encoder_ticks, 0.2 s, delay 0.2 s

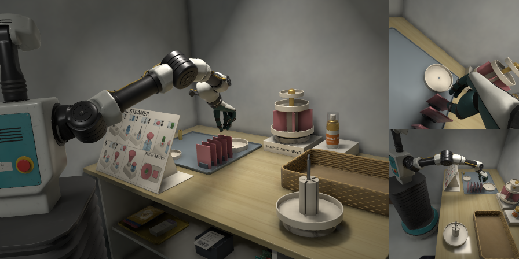R joints -39 124 58 -59 32 -151, 539 -627 940, 0 -1 -100, 71 -71 1, 16, tips 15 32 124, 23 62 126, 6 63 125, -10 40 66, -22 39 60. Torso joints 260. Base. Camera -1003 -477 1399, 96 -1 -28, -4 -100 -9
1605,3454,2706,1376,2412,335,16,15,32,124,23,62,126,6,63,125,-10,40,66,-22,39,60,260,0,0,2048

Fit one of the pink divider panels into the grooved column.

1535,3452,2698,1405,2357,340,16,15,32,124,23,63,126,6,63,126,-10,40,66,-21,39,59,260,0,0,2048
